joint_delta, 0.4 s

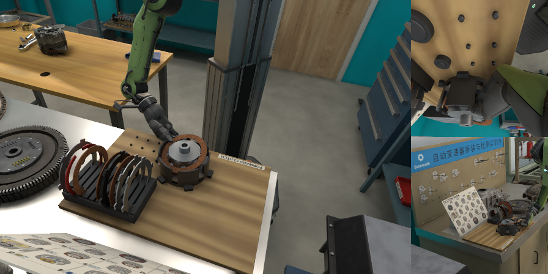R joints -46 33 47 62 -133, 96 -456 76, 99 -2 10, 10 32 -94, 0, tips 17 36 125, 18 48 125, 6 45 62, -10 43 56. Torso joints 896. Base. Camera 606 -745 617, -58 48 -66, 59 81 7

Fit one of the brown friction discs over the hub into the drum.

R519491470517510500t503518493i500494498m500500500r500500500 B500500500
